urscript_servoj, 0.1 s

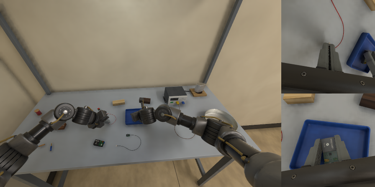R joints 49 21 -66 90 -31 -56 -95, 652 -70 28, 69 21 -69, 30 -95 0, 29. L joints 51 27 -55 87 -62 -33 -42, 619 116 26, 39 -40 -83, 20 -84 50, 2. Torso joints 791. Camera 134 -14 646, 75 -12 -65, -16 -99 0
servoj([0.8571, 0.3741, -1.1570, 1.5702, -0.5472, -0.9762, -1.6582]) # right
rq_move(188) # right
servoj([0.8966, 0.4670, -0.9618, 1.5166, -1.0838, -0.5681, -0.7288]) # left
rq_move(251) # left
set_torso([0.791])

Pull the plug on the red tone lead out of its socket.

servoj([0.8554, 0.3726, -1.1727, 1.5576, -0.5186, -0.9646, -1.6725]) # right
rq_move(254) # right
servoj([0.8953, 0.4672, -0.9613, 1.5165, -1.0820, -0.5669, -0.7294]) # left
rq_move(255) # left
